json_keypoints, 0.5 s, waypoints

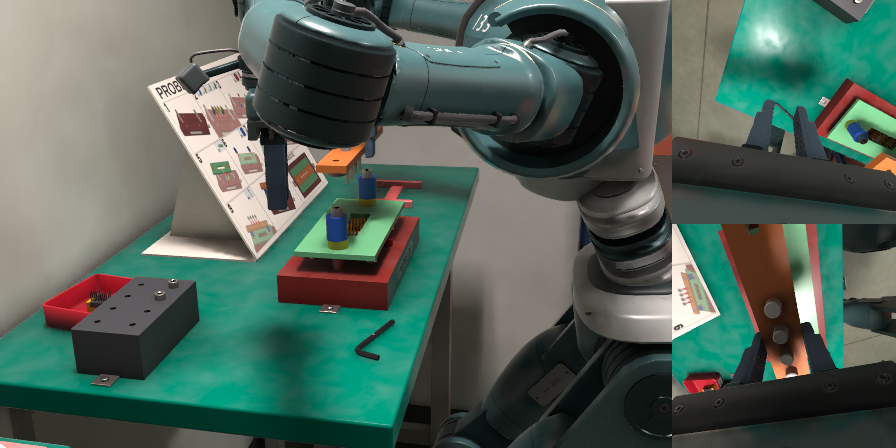R 309 -45 182, 0 0 -100, -100 -1 0, 40. L 326 232 197, 0 0 -100, 25 -97 0, 24. Base. Camera 38 1051 456, 25 -91 -32, -97 -25 -3
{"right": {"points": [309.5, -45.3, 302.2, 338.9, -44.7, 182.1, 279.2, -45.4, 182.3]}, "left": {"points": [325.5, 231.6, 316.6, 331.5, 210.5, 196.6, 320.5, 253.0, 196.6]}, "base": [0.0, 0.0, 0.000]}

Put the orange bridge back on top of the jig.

{"right": {"points": [309.1, -42.0, 263.9, 333.6, -41.1, 143.8, 283.8, -41.7, 144.0]}, "left": {"points": [327.4, 251.9, 320.7, 337.8, 233.1, 200.6, 317.8, 272.1, 200.8]}, "base": [-0.1, 0.6, -0.001]}
